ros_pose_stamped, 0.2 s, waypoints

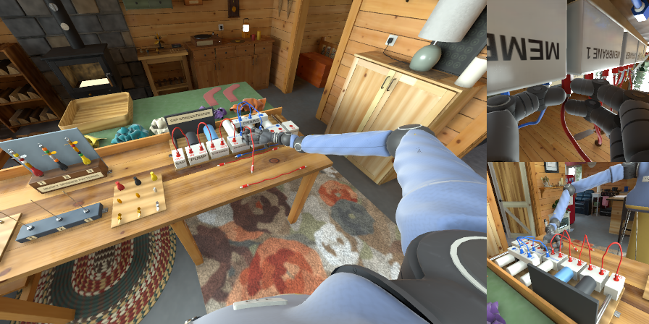R 959 -257 108, 57 81 -12, -81 58 5, 1, tips 0 -14 160, 15 12 162, -15 7 159. Base. Head -16 46. Camera 118 -15 762, 67 -20 -71, -28 -96 0
pose: {position: {x: 0.9586, y: -0.2570, z: 0.1084}, orientation: {x: -0.327, y: 0.671, z: 0.323, w: 0.581}}
gripper: {position: 0.0012}
thumb: {thumb_x: 0.0000, thumb_y: -0.0142, thumb_z: 0.1602}
index: {index_x: 0.0152, index_y: 0.0123, index_z: 0.1620}
middle: {middle_x: -0.0152, middle_y: 0.0067, middle_z: 0.1588}
base: {forward: 0.0000, left: 0.0000, turn_left: 0.000}
head: {pan: -0.279, tilt: 0.801}

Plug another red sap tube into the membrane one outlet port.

pose: {position: {x: 0.9571, y: -0.2559, z: 0.0914}, orientation: {x: -0.325, y: 0.674, z: 0.325, w: 0.578}}
gripper: {position: 0.0000}
thumb: {thumb_x: 0.0000, thumb_y: 0.0095, thumb_z: 0.1422}
index: {index_x: 0.0152, index_y: -0.0096, index_z: 0.1480}
middle: {middle_x: -0.0152, middle_y: -0.0078, middle_z: 0.1490}
base: {forward: 0.0000, left: 0.0001, turn_left: 0.000}
